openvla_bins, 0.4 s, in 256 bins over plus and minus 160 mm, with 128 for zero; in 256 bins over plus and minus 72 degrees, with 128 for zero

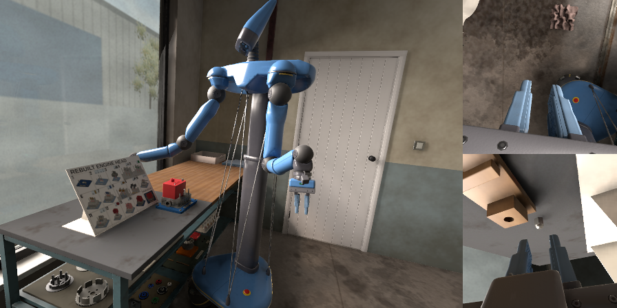R -689 212 1261, -40 82 -41, 85 16 -50, 26. L 278 223 862, -3 100 0, -92 -3 39, 24. Base. Camera 527, 8 -98 -17

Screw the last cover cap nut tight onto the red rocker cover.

122 133 118 128 128 128 71 128 128 128 128 128 128 66 128 128 128
